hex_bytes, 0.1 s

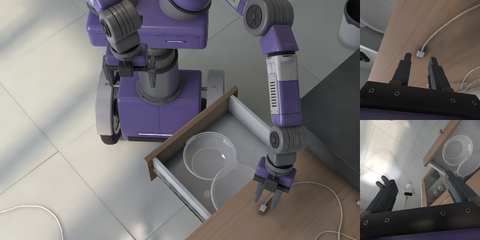R -148 1010 691, 0 100 0, 100 0 -5, 94. L 198 1246 459, -15 93 -34, 91 -1 -41, 35. Camera 1410, -2 87 49, 100 3 0

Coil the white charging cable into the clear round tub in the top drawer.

80080080080080080000080C8028508008008009FD
